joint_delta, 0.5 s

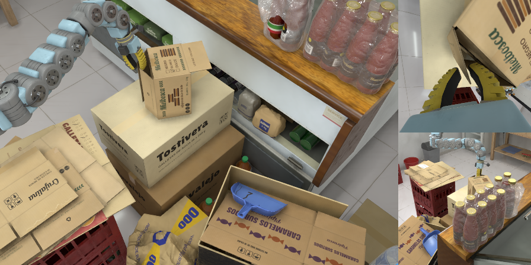R joints -39 32 -35 2 -10 -33 -9, 176 677 907, 27 13 -96, 86 41 30, 21. Torso joints 130. Camera 1146 54 1957, -43 43 -80, 70 72 1

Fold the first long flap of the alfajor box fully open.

R502503501508507489492505
